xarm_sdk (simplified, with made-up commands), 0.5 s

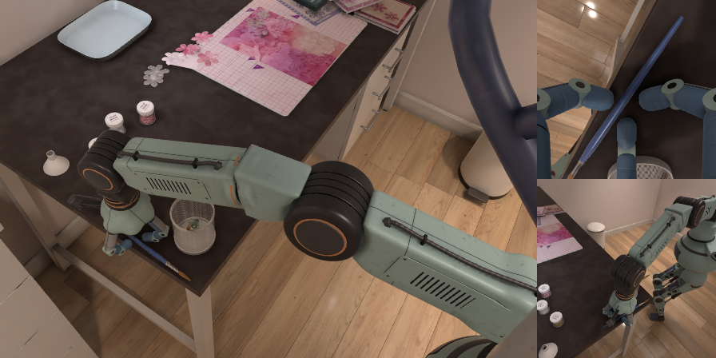R 373 585 859, 1 0 -100, 67 -74 1, 26, tips 0 -21 132, 18 11 132, -18 10 132. Camera -98 486 1685, 56 -19 -81, -22 -97 8
arm.set_servo_cartesian([372.5, 584.7, 859.3, 179.4, -0.3, 42.4])
arm.set_gripper_position(153)
arm.move_thumb(0.0, -21.2, 132.2)
arm.move_index(17.8, 10.5, 132.5)
arm.move_middle(-17.6, 10.4, 132.3)

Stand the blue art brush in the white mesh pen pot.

arm.set_servo_cartesian([372.9, 584.9, 858.9, 179.4, -0.3, 42.4])
arm.set_gripper_position(94)
arm.move_thumb(0.0, -16.2, 132.4)
arm.move_index(13.9, 7.7, 132.6)
arm.move_middle(-13.7, 7.5, 132.5)
